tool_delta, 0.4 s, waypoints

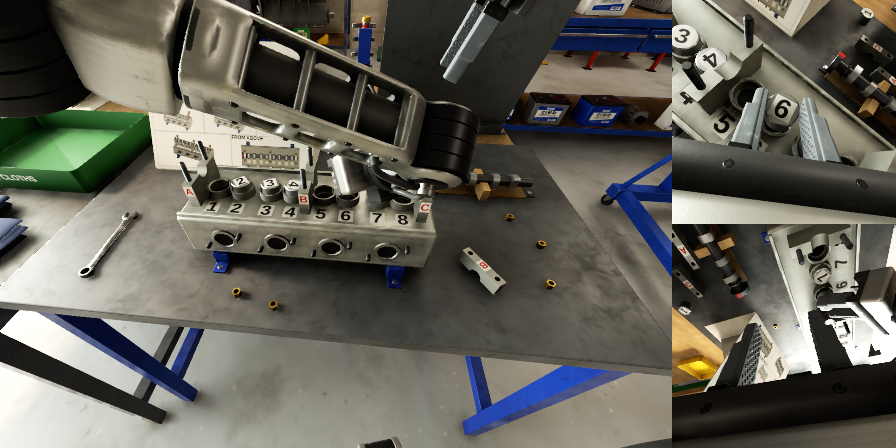R 157 120 413, -33 94 6, -18 0 -98, 45. L 22 263 362, -31 64 70, 91 0 41, 30. Base. Head -9 46. Camera 433, 0 72 69, 100 0 0

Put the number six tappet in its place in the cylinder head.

R500500500 L496499503500500500470
